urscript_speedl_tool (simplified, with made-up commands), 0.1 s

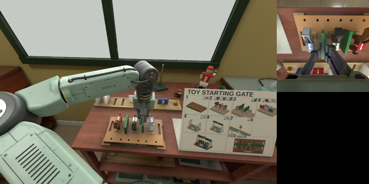R 23 432 337, 0 100 0, -100 0 8, 9. Base. Camera 529, 0 62 78, 100 0 0

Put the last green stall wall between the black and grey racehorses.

speedl(in_tool([0.000, 0.000, 0.000, 0.00, 0.00, 0.00]), a=5)
rq_move(254)
set_base([0.000, 0.000, 0.00])
